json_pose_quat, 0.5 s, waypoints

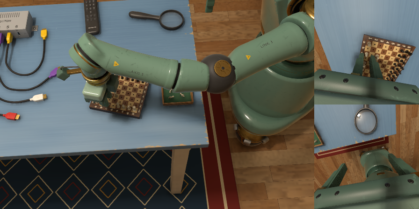R 409 54 914, 0 0 -100, 0 -100 0, 110. L 717 346 828, 0 0 -100, -29 -96 0, 16. Camera 583 780 1600, -1 -47 -88, -100 6 -2
{"right": {"position": [0.409, 0.054, 0.914], "rotation": [0.001, 1.000, -0.001, -0.001], "gripper": 0.110}, "left": {"position": [0.717, 0.346, 0.828], "rotation": [0.002, 0.989, -0.145, -0.001], "gripper": 0.016}}

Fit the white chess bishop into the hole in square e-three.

{"left": {"position": [0.718, 0.346, 0.813], "rotation": [0.001, 0.989, -0.145, 0.000]}}
